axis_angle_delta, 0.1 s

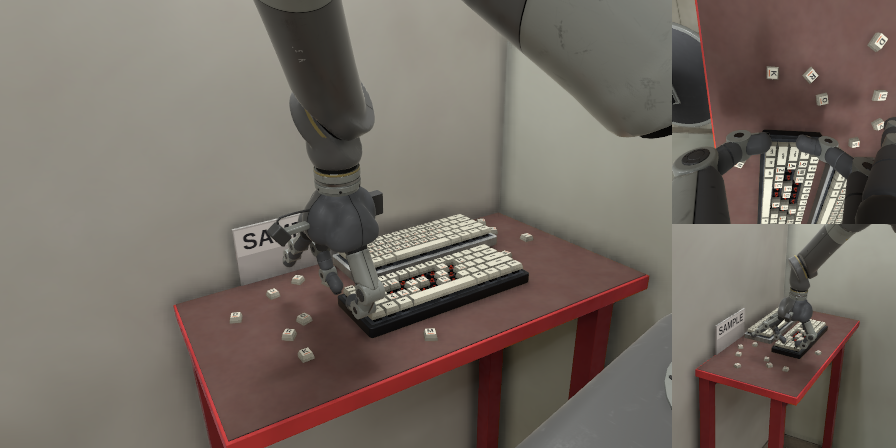R 565 -66 61, 9 -5 -100, 98 -15 9, 29, tips 0 -27 158, 30 125 157, 0 25 160, -30 124 157. Camera 44 319 443, 75 -55 -38, -61 -79 -8

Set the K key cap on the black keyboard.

position: -0.2 4.7 -0.4; rotation: 0.79 0.58 -0.20 1.9; gripper: 2.9; thumb: 0.0 0.0 0.0; index: 0.0 0.0 0.0; middle: 0.0 0.0 0.0; ring: 0.0 0.0 0.0
